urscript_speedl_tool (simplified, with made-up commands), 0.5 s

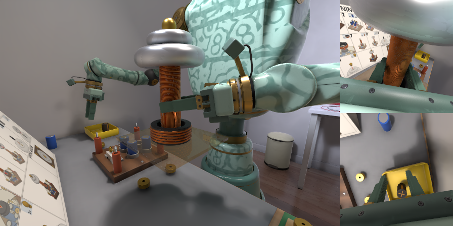R -357 162 662, -18 97 -16, -66 0 75, 43. L -1 58 324, -94 17 29, 30 1 96, 42. Base. Camera 1046, 0 23 97, 100 2 0

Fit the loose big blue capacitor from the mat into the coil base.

right: speedl(in_tool([0.228, 0.000, 0.058, 0.05, 0.42, -0.14]), a=5)
right: rq_move(156)
left: speedl(in_tool([0.000, 0.000, 0.000, 0.00, 0.00, 0.00]), a=5)
left: rq_move(181)
set_base([0.000, 0.000, 0.000])
